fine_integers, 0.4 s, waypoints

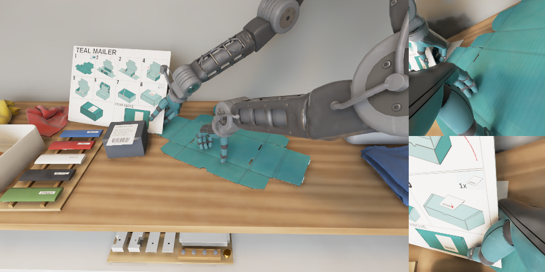R 565 -56 48, 69 39 -61, 0 -85 -53, 6, tips 15 32 125, 21 54 125, 4 53 125, -13 53 122. L 307 55 18, 1 -2 -100, -68 73 -2, 70, tips 15 -4 125, 21 -90 125, 4 -89 125, -12 -90 122. Base. Camera 197 635 471, 20 -81 -55, -97 -24 -1
56455,-5631,4770,-24189,2727,-9618,608,1510,3239,12455,2072,5390,12546,373,5304,12522,-1269,5276,12178,30702,5469,1801,-11463,29200,-365,7047,1489,-377,12468,2081,-8984,12481,390,-8864,12509,-1231,-9011,12151,0,0,0

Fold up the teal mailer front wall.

56434,-5658,4750,-24190,2725,-9621,0,1939,6766,10841,1958,3586,11646,487,4456,12051,-1222,4713,12035,30562,5556,1423,-11442,29198,-368,6875,1417,-592,12387,2115,-8798,12586,390,-9064,12610,-1235,-8994,12151,-4,1,0
